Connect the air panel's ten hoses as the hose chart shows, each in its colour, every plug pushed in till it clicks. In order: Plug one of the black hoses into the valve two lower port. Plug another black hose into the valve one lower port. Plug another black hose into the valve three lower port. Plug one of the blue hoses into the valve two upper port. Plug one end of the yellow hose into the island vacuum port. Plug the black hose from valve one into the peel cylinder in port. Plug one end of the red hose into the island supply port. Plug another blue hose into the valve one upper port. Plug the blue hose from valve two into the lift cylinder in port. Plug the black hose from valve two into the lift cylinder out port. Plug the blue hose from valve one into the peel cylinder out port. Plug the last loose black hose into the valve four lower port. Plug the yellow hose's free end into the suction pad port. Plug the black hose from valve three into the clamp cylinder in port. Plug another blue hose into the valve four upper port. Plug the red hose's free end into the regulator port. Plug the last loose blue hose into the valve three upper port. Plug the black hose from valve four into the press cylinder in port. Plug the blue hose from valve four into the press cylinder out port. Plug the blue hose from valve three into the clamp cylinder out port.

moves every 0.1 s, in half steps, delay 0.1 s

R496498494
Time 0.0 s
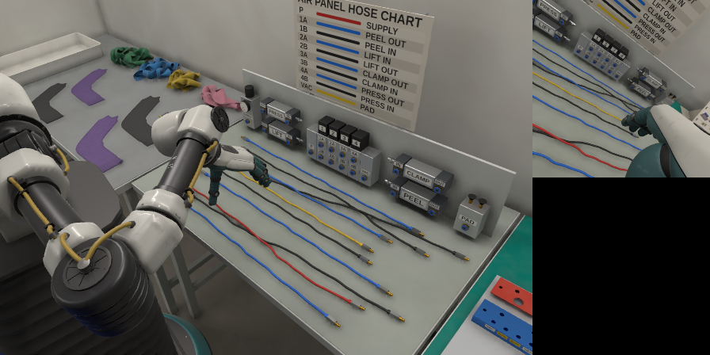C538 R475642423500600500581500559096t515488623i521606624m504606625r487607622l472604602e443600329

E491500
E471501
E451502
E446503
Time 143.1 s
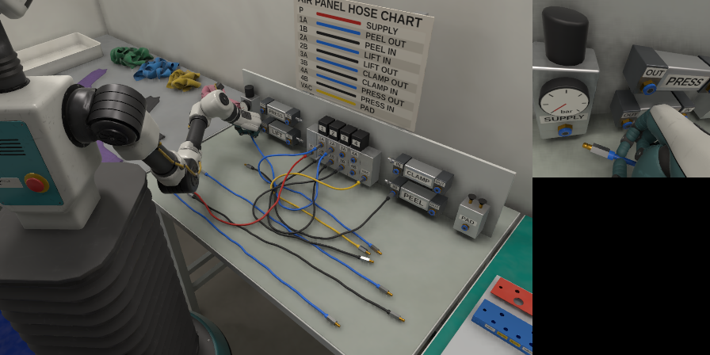C538 R473701567495595531599500515000t517534607i519550608m507545562r490543556l478542551e429669471

R520490458500540500500
R520494458500538500500
R521496460500538500500
R521498460499540498500
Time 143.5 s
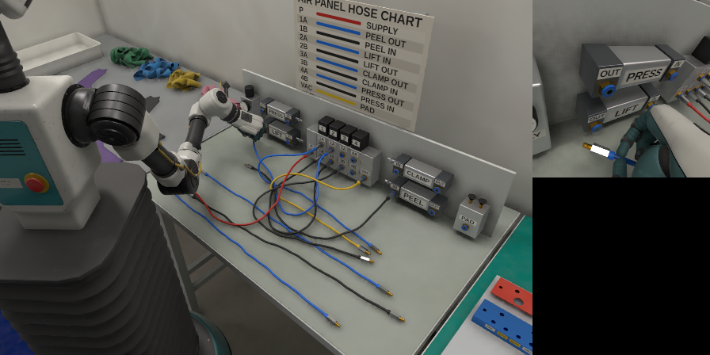C538 R477699559504595531599500488000t517534607i519550608m507545562r490543556l478542551e429670470

R521496460499540498500
R521496460500540500500
R521496460500540500500
R519496461500540500500
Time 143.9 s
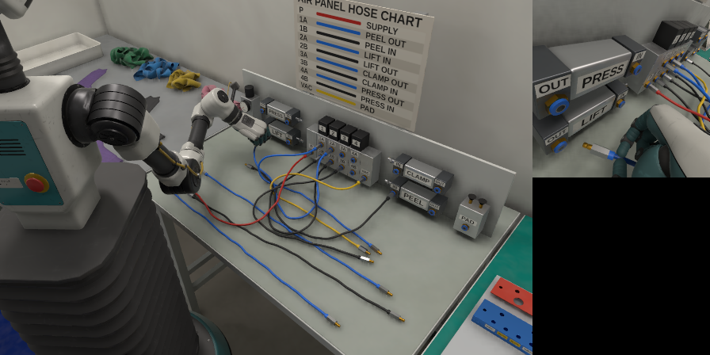C538 R482699550513595529592500460000t517534607i519550608m507545562r490543556l478542551e431669470

R519496461499538498500
R520496458499540498500
R521496460500540500500
R521498465500538500500
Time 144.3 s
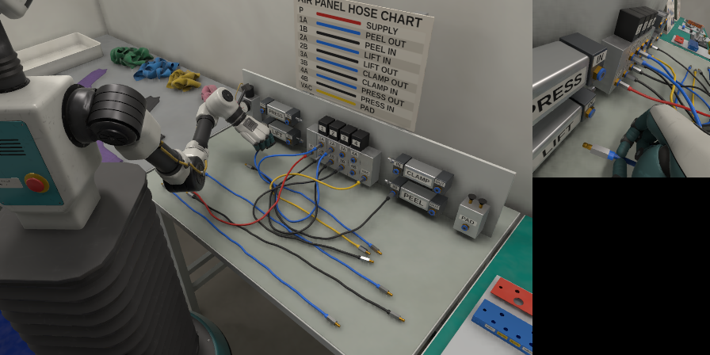C538 R487699542521595524577499436000t517534607i519550608m507545562r490543556l478542551e434668471

R524504474500534500500
R526508485500526500500
R522510494500518500500
R515508498500510500500
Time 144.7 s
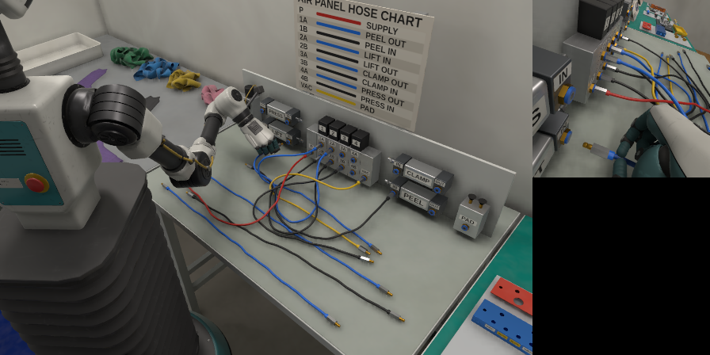C538 R493701537526595519560500420000t517534607i519550608m507545562r490543556l478542551e438666474

R506502499500504500500
hold
hold
hold
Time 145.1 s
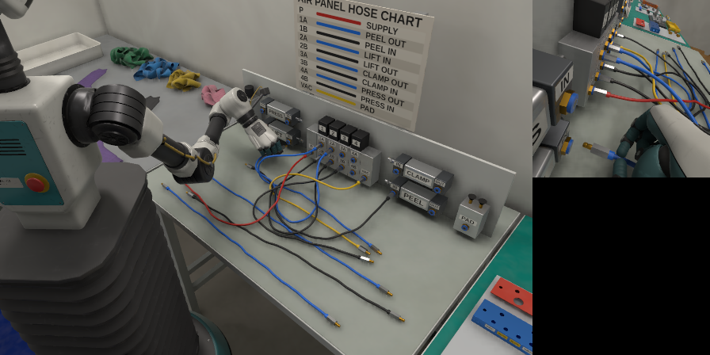C538 R495702537527595518556500417000t517534607i519550608m507545562r490543556l478542551e439665475

R499492503500488500500
R501488509500476500500
R501490506500480500500
hold
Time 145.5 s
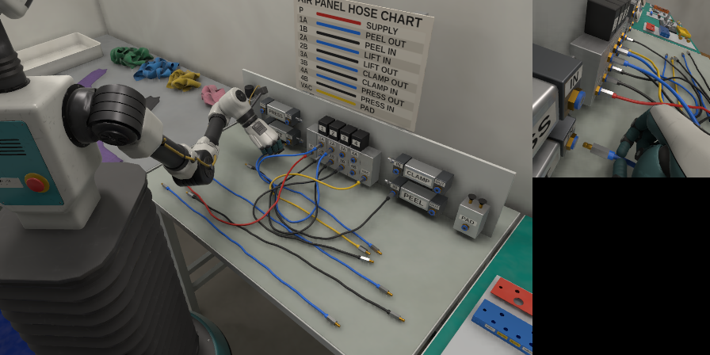C538 R495701538525595520564500423000t517534607i519550608m507545562r490543556l478542551e439665474

hold
hold
hold
R500496500502500499500
R504496502
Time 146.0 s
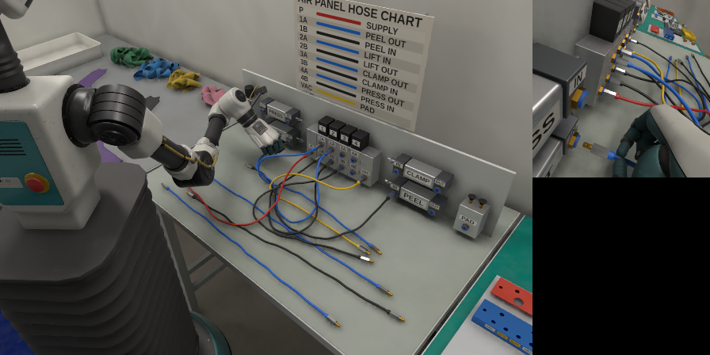C538 R495701538524595520565500424000t517534607i519550608m507545562r490543556l478542551e439666473

R505496504
R505496504
R505496504
R505496504
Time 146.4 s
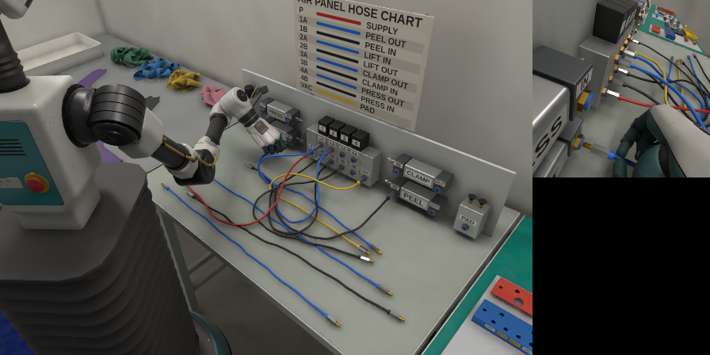C538 R497701539524595521565500424000t517534607i519550608m507545562r490543556l478542551e440665474

hold
R500494500
hold
hold
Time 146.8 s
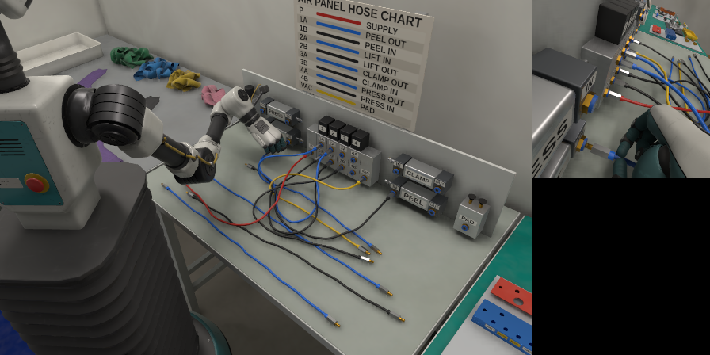C538 R497701540524595521565500424000t517534607i519550608m507545562r490543556l478542551e440664475

hold
R503498501
R505500501
R506502503t502513492i503486489
R508502502t503515491i504484488
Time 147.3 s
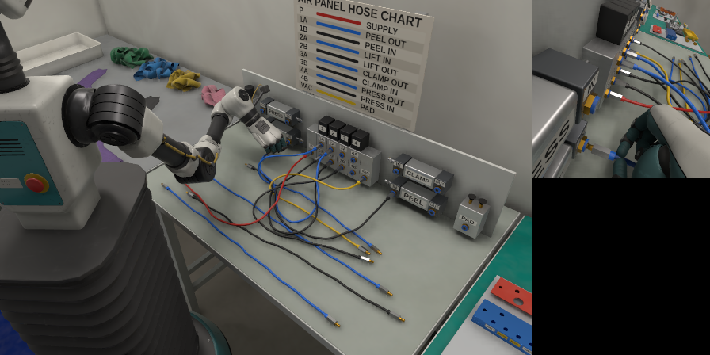C538 R498701540524595521565500424000t517534607i519550608m507545562r490543556l478542551e440664475

R509500504t503518489i504482486
R511496507t503520487i505480483
R512494514t504522485i506479481
R514494515t504524483i506477479
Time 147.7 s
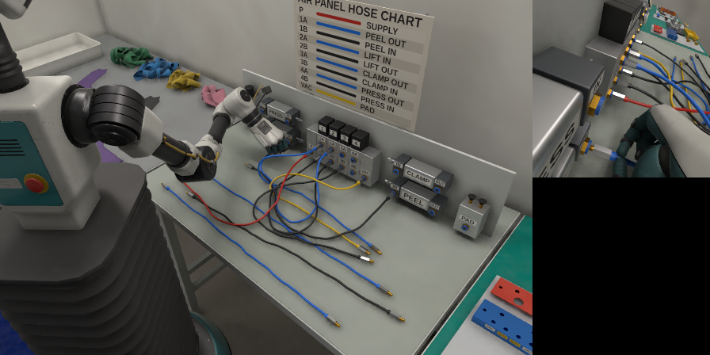C538 R499702541524595520565500424000t517535607i519550608m507545562r490543556l478542551e441663476

R513494514
hold
hold
R505496504t504523484i506478480
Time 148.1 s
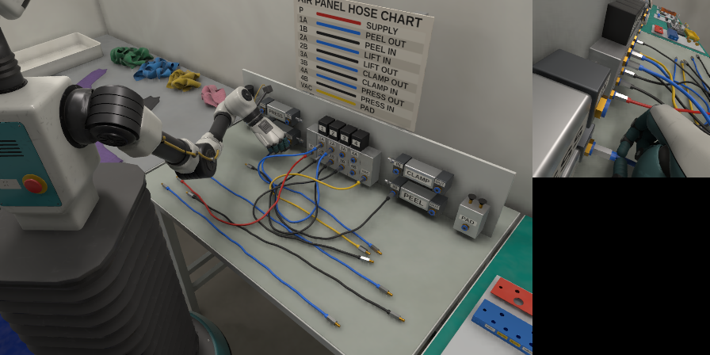C538 R500702541524595520565500424000t517535606i519550608m507545562r490543556l478542551e442662477

R499496498t503517489i504485487m500500502r500499502l500499501
Rt502506496i501500496m500499507r500498506l501498505
R497494499t501497500i499511500m499500507r500498509l501498506
R496488498t501495501i498512500m499499509l501498507
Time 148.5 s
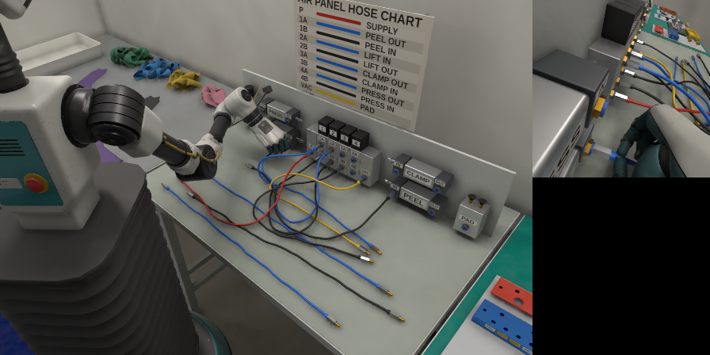C538 R500702541525595521565500424000t517535606i519551608m507545565r490542558l478541552e441663476

R495482496t501494501i498512501
R491478489500496500500i499505501m500500502r500500502
R484474484498490501500t500499500i500501500m500500502l500500501
R477470481499482503500t500501500l500500501
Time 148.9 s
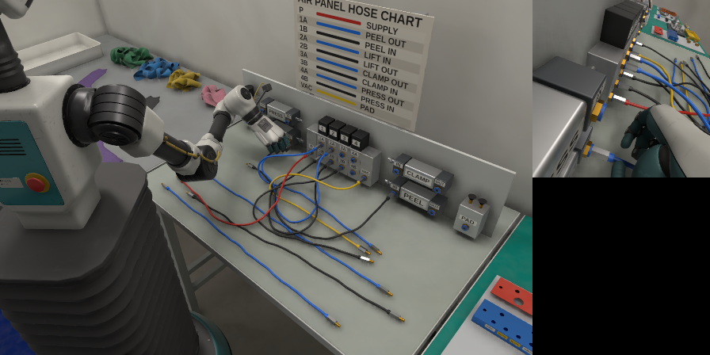C538 R499700541524595521566500425009t518530606i518564608m506544573r490541565l479539559e441664475

R475472480499474503500i500499500
R476480479498468501500
R478490483498464501500
R479494484497460502500
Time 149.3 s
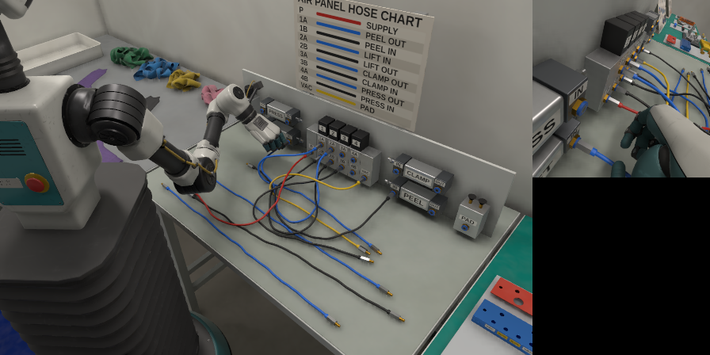C538 R495695537519595524578500437008t518531606i518563608m506543574r490541566l479539560e441669467

R479494484497460502500
R479492484497460502500
R479494484498460501500
R479494484498460501500
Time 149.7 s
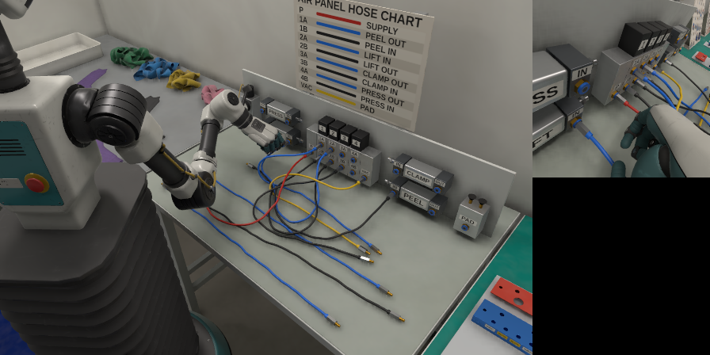C538 R490695534511596526592500461007t518531606i518563608m506543574r490541566l479539560e441673457

R478494483498460501500
R479492484497460499500
R479492484497460499500
R479494487496460500500
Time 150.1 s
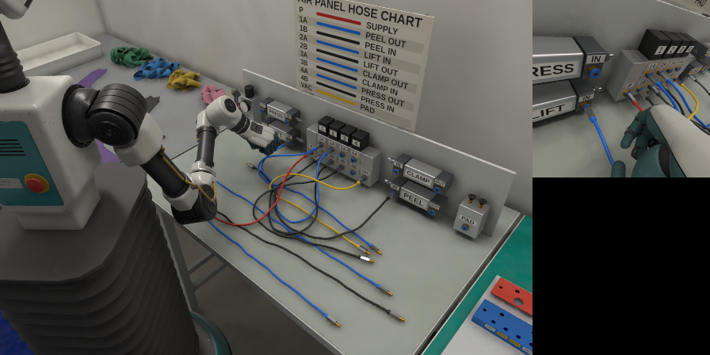C538 R486694531503596526599500489007t518531606i518563608m506543574r490541566l479539560e442675447

R479494487497460502500
R480496486498460501500
R479500484497460499500
R479508484497462499500
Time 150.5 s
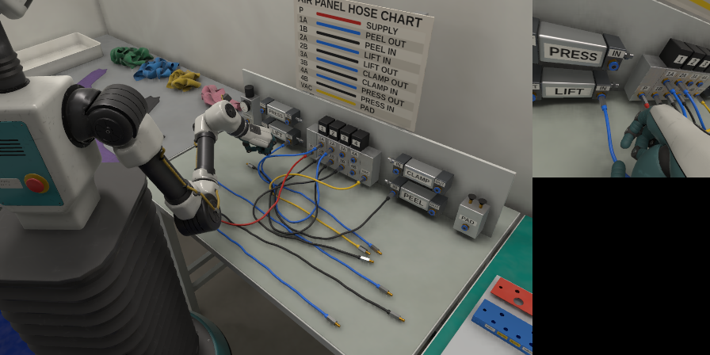C538 R482693528495597524598500518007t518531606i518563608m506543574r490541566l479539560e446676438

R478518485497462499500
R479528487497462499500
R481534488497464499500
R484532488500470500500
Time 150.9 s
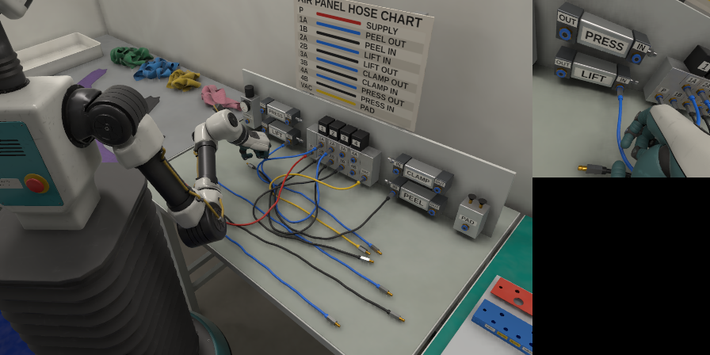C538 R478697525490598519590500544007t518531606i518563608m506543574r490541566l479539560e450675428

R488524491500478500500
R493512495
R496504500
hold
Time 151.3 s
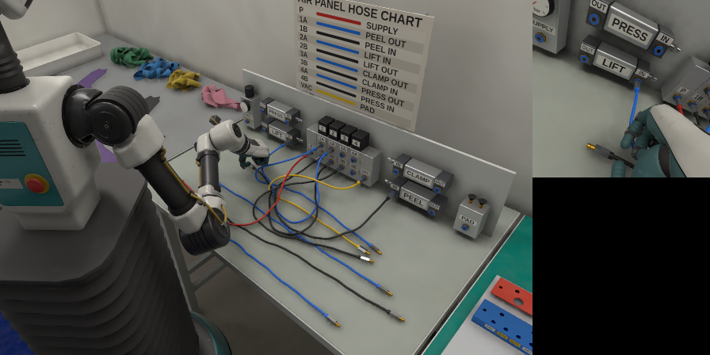C538 R476703523488598517581500558007t518531606i518563608m506543574r490541566l479539560e452673422

hold
hold
R503506505502492499500t500501499i500498499
R509516511502486499500t500506497i501494497m500500498r500500499l500500498
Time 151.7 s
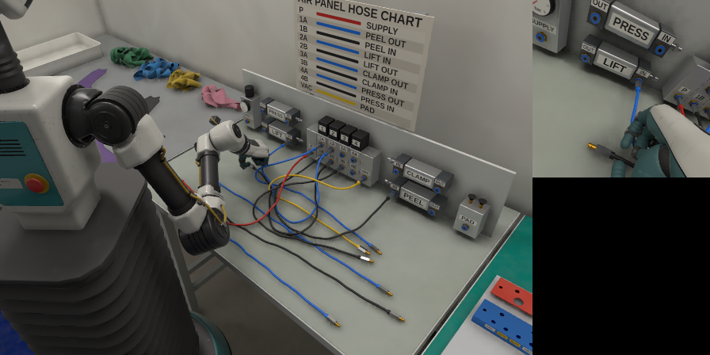C538 R475703523488598517581500558007t518531606i518563608m506543574r490541566l479539560e452673422

R509528508500488500500t500502499i500497499m500500499r500499500l500500499
R502532503t500506498i501494498m500500498r500500498l500500498
R497530499t500499501i500500501m500500501r500500501l500500501
R497522499t500498502i500502502
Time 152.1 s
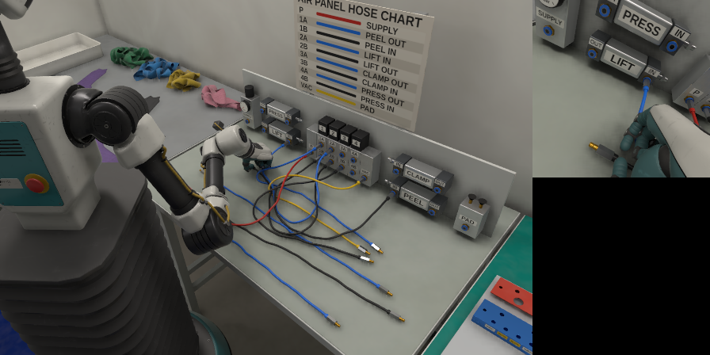C538 R477708525486598516577500564001t518535605i518559606m506543573r490540565l478539559e454673422

Ri499503502m500500502
R496504498l501500501
Rt500503501i500496501l501500500
hold
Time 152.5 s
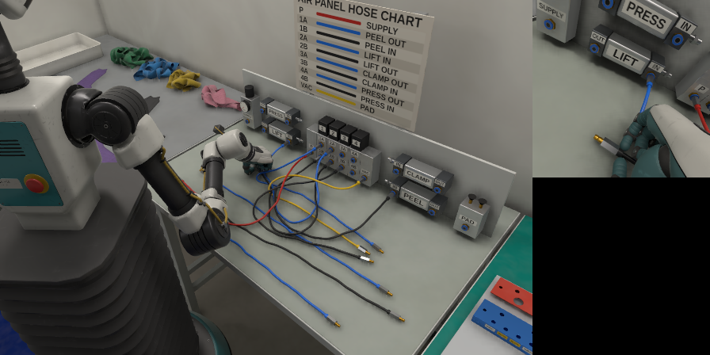C538 R477711525487598516577500564002t518534606i518560607m506543574r490540566l478539560e453673422

Rt500503501
Rt500499500i500499500
Rt501508495i502491495m500500499r500500499l500500498
Rt502517489i504483488m500500497r500500497
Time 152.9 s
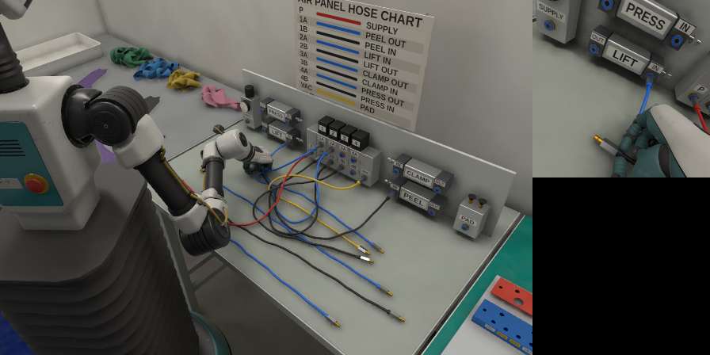C538 R477710525487598517577499564000t518536607i518558608m506543574r490540566l479539560e453673421

Rt503523484i505478484l500500497
Rt503521486m500500497r500500497
R496498498i504481487m500500497r500500497l501500497
R496490498m500500497r500500497
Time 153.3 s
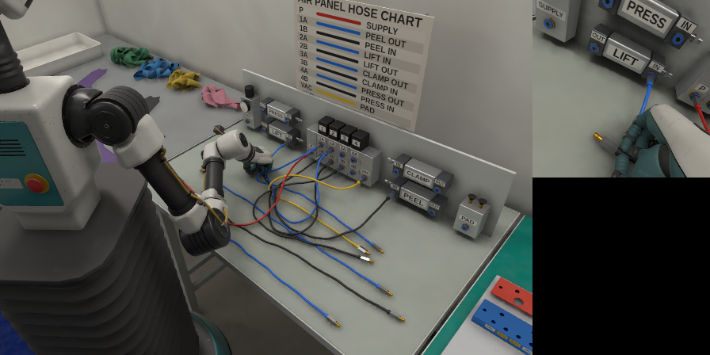C538 R477711525487598516577500564000t517539604i519555606m506543571r490540563l479540558e453673421

R497480499t503520487i504480487m500500497r500500497l501501498
R497470499t504521486i505479486m500500497r500500497l500500498
R498466501m500500497l500500498
R498462501t503520486i504480486m500500497r500501497l500500498
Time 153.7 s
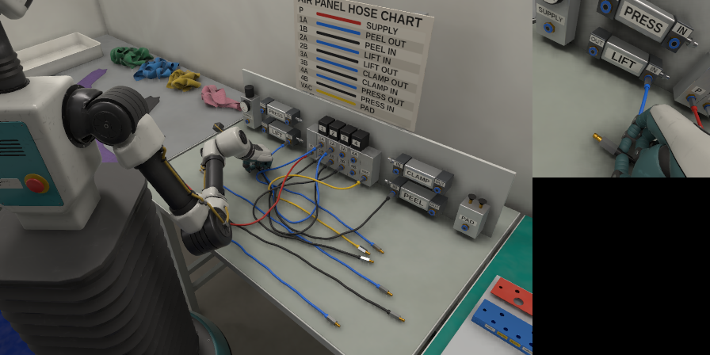C538 R477708525486598516577500564000t517539605i519555607m506543568r490540560l479540555e454673421

R497468502t503517490i504483490m500500497l500501498
Rt502513493i503487493m500500497r500501497l500501498
R498494501t502510495i502489494l500501498
Rt502511494m500501498r499501499l500501498
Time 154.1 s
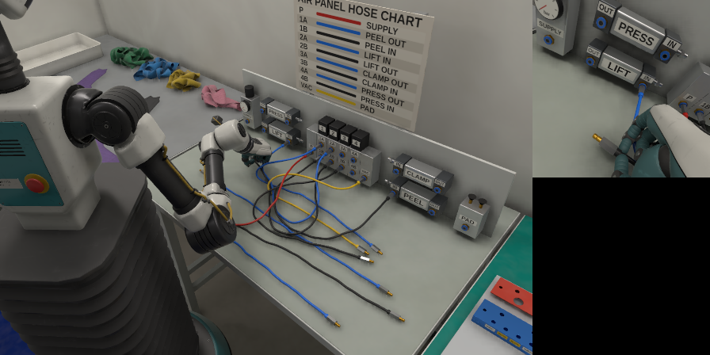C538 R477703525486598516577500564000t517539605i519555608m506544564r490541557l479541552e456672422

hold
hold
hold
hold
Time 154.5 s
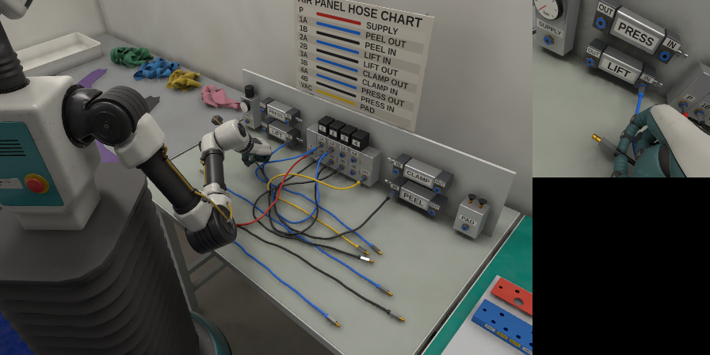C538 R477702525486598516577500564000t518538606i520555608m506545562r490542556l478542551e456671422

R499498503
hold
hold
hold
R497488506500508500500
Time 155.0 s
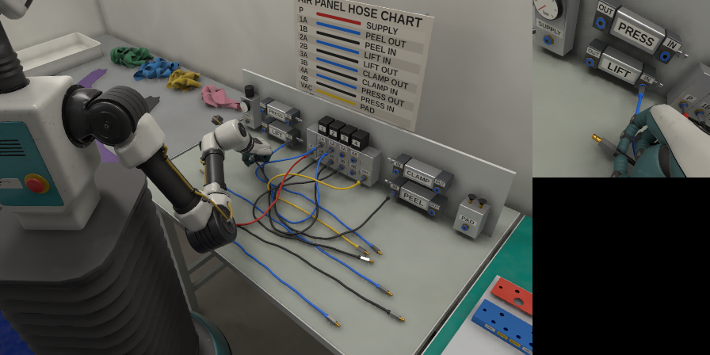C538 R477703525486598516577500564000t518538606i520555608m506545562r490542556l478542551e456671422

R495480512500516500500
R493472520500526500500t501513493i501488492m500501501r500501500
R492472526499534498500t501512494i501489493
R492476530500540500500t501513493i501488492
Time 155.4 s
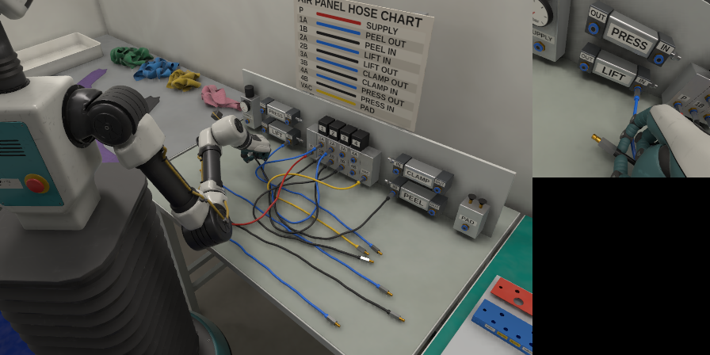C538 R477700527488598518583500555000t518538606i520555608m506545562r490542556l478542551e452674427

R492484530500540500500t502515491i502485491
R493490527500538500500t503517489i504483489
R493494527499538498500t503519487i503481487
R493496527499540498500t504522485i504480485
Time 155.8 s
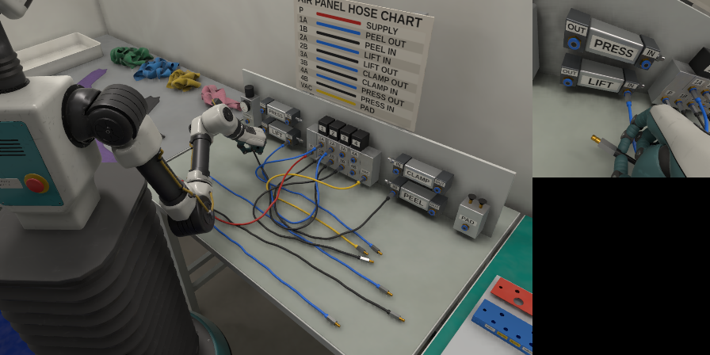C538 R476696533493598521595501531000t517539606i520554608m506545563r490543556l478542551e440677441

R492498530502540499500t504524483i505478483
R492498530502540499500
R493498527499538498500
R493496527499538498500t504521485i505480485
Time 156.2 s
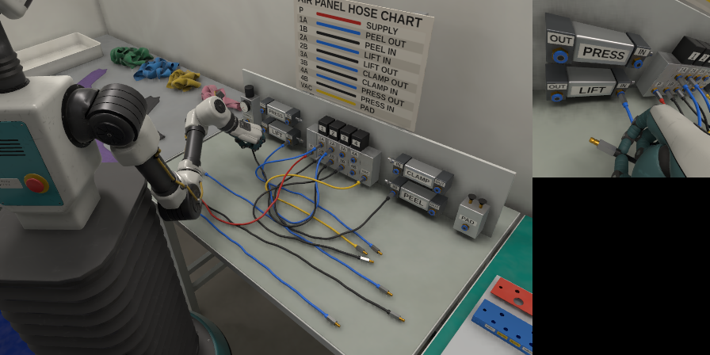C538 R475696539499597522600500503000t517539606i519554607m506545563r490543556l478542551e431676454

R493496527500540500500t503518489i504483489m500500499r500501499
R493498527500540500500t503514492i503487492m500500498l500501499
R493498527500538500500t502511494i502489494m500500499
R493500527502538499500
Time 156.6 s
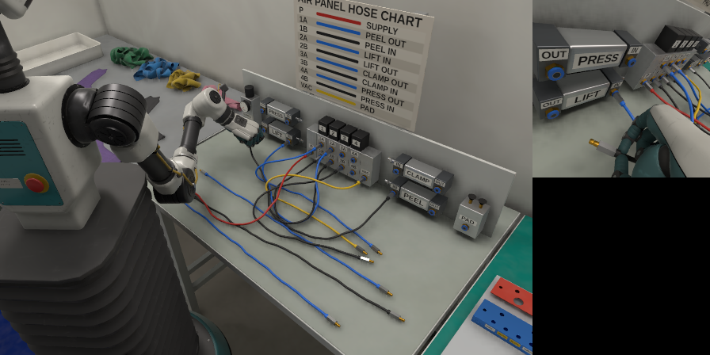C538 R474697545505598521597500475000t517539606i519554608m506545562r490543555l478542550e427672466

R493500527502540499500l500499501
R492504526500538500500t502512493i501488493m500500501
R494506529500538500500r500500501
R499514531500536500500
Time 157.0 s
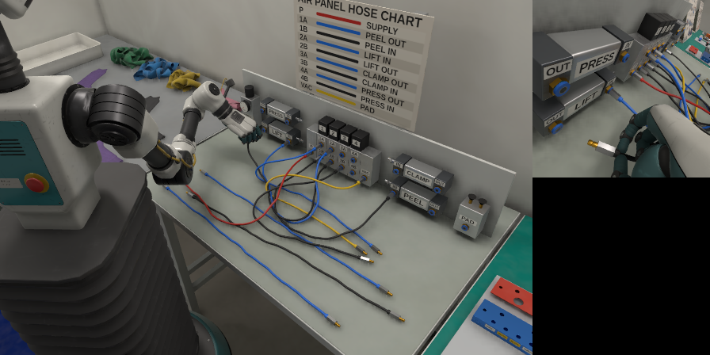C538 R473698551511597519586500449000t517538606i520554608m506545562r490544555l478542550e425665478

R505516532500532500500t502513492i501487492l501500500
R509516527500522500500t502516490i502485490
R509512520502514499500t503518488i503483488
R506506510t503520486i503481486
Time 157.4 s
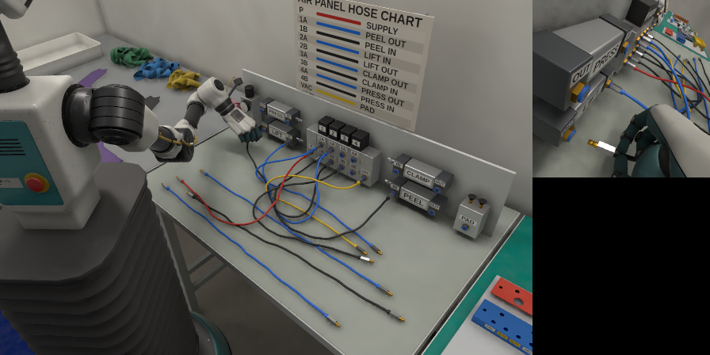C538 R474701557515597516573500432000t517539606i520554608m506545563r490544556l478542551e426655490

R501500502500502500500t503516490i503484490m500500499r500500499
Rt502512493i502488493
hold
hold
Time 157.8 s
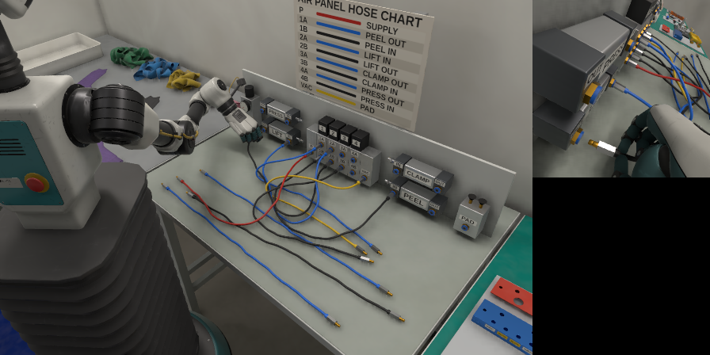C538 R475703559516597516571500430000t517539606i519554608m506545562r490543555l478542551e427652492

Rm500500501
hold
R498496497
hold
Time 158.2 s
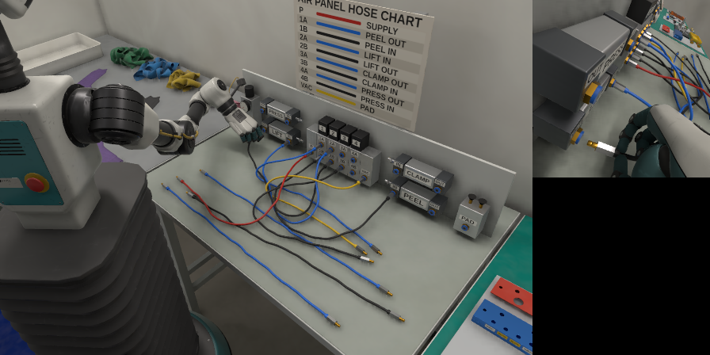C538 R475703559516597516571500430000t518538606i521554608m506545562r490543555l478542550e427652492

hold
hold
R499496503500506500500
R501496506500512500500
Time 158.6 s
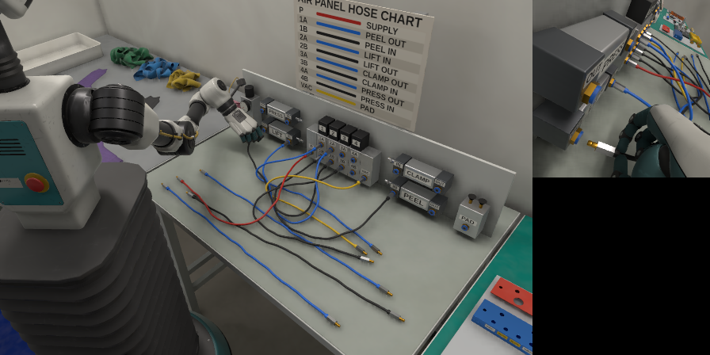C538 R475703559516597516571500429000t518538606i521554608m506545563r490543555l478542550e427652492

R504494507
R504494507
R505496504
R505494504
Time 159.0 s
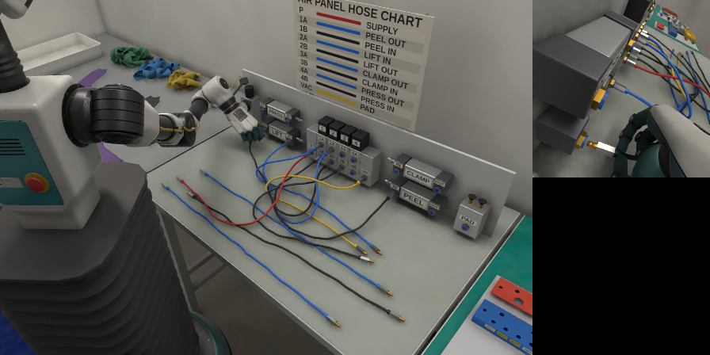C538 R477703561517597515567500426000t518538606i521554608m506545563r490543555l478542550e427648496

hold
hold
hold
hold
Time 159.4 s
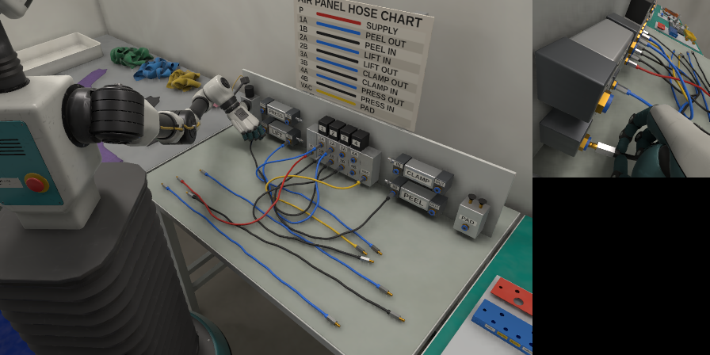C538 R477703561517597515567500426000t518538606i521554608m506545563r490543555l478542550e428647497

hold
R499496503
R501496506
R501496509t502513492i501487492
R501496509t502516490i501485490
